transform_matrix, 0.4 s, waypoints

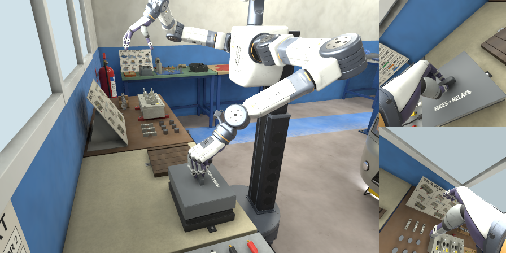R 596 -63 1261, 0 0 -100, 100 0 0, 96, tips 15 -12 123, 21 106 124, 4 106 125, -13 107 122, -28 104 102. L 432 513 914, 5 1 -100, -99 -11 -5, 0, tips 15 -37 124, 16 -59 125, 7 -45 63, -10 -43 56, -22 -42 51. Base. Camera 579 1133 1352, -17 -90 -39, -98 19 0
right matrix: -0.001 1.000 0.000 0.596 1.000 0.001 0.000 -0.063 0.000 0.000 -1.000 1.261; gripper: 0.096; thumb: 0.015 -0.012 0.123; index: 0.021 0.106 0.124; middle: 0.004 0.106 0.125; ring: -0.013 0.107 0.122; little: -0.028 0.104 0.102
left matrix: 0.111 -0.993 0.051 0.432 -0.994 -0.110 0.007 0.513 -0.001 -0.051 -0.999 0.914; gripper: 0.000; thumb: 0.015 -0.037 0.124; index: 0.016 -0.059 0.125; middle: 0.007 -0.045 0.063; ring: -0.010 -0.043 0.056; little: -0.022 -0.042 0.051
base: 0.000 0.000 0.000

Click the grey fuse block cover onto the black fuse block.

right matrix: -0.001 1.000 0.000 0.595 1.000 0.001 0.001 -0.063 0.001 0.000 -1.000 1.261
left matrix: 0.111 -0.992 0.059 0.431 -0.994 -0.111 -0.009 0.513 0.015 -0.057 -0.998 0.904; thumb: 0.023 -0.076 0.101; index: 0.025 -0.018 0.099; ring: -0.011 -0.042 0.056; little: -0.021 -0.042 0.051
